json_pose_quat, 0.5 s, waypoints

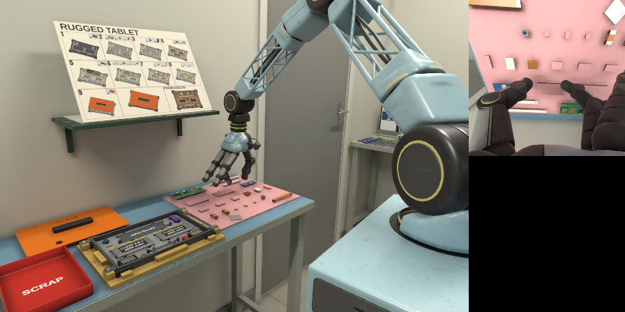R 751 -261 86, 4 0 -100, 9 100 0, 54, tips 0 -40 176, 30 125 156, 0 38 178, -30 123 159. Base. Camera -9 570 461, 66 -71 -25, -73 -68 0
{"arm": {"position": [0.751, -0.261, 0.086], "rotation": [0.021, 0.043, 0.999, 0.000], "gripper": 0.054, "thumb": [0.000, -0.040, 0.176], "index": [0.030, 0.125, 0.156], "middle": [0.000, 0.038, 0.178], "ring": [-0.030, 0.123, 0.159]}, "base": [0.000, 0.000, 0.000]}

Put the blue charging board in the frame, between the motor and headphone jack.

{"arm": {"position": [0.794, -0.379, 0.069], "rotation": [-0.002, 0.042, 0.999, -0.003], "gripper": 0.055, "index": [0.030, 0.125, 0.157], "middle": [0.000, 0.038, 0.179], "ring": [-0.030, 0.125, 0.157]}}
